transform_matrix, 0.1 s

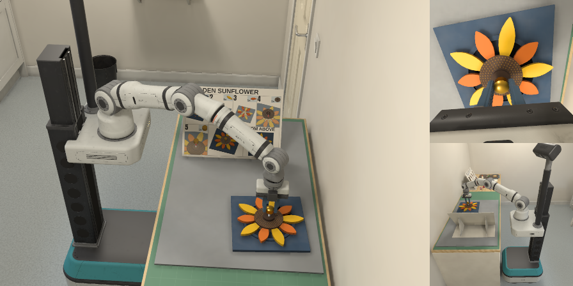R 692 -379 87, 0 0 -100, 100 -2 0, 29. Base. Camera 550 -1638 1339, -4 79 -61, 100 6 1
matrix: 0.020 1.000 -0.002 0.692 1.000 -0.020 0.000 -0.379 0.000 -0.002 -1.000 0.087; gripper: 0.029
base: 0.000 0.000 0.000

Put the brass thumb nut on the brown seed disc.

matrix: 0.020 1.000 0.005 0.691 1.000 -0.020 0.004 -0.379 0.004 0.005 -1.000 0.082; gripper: 0.020
